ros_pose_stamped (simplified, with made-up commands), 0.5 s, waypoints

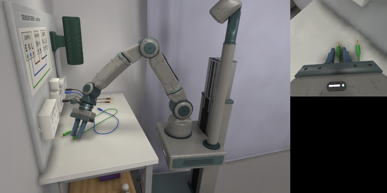R 608 125 19, 31 48 -82, 84 -54 0, 25. Base. Camera 412 929 507, -15 -93 -35, -99 14 3
pose: {position: {x: 0.6084, y: 0.1246, z: 0.0186}, orientation: {x: -0.838, y: -0.456, z: -0.263, w: 0.143}}
gripper: {position: 0.0245}
base: {forward: 0.0000, left: 0.0000, turn_left: 0.000}

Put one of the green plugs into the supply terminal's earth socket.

pose: {position: {x: 0.6082, y: 0.1252, z: 0.0125}, orientation: {x: -0.838, y: -0.456, z: -0.263, w: 0.142}}
gripper: {position: 0.0004}
base: {forward: -0.0001, left: 0.0000, turn_left: 0.000}
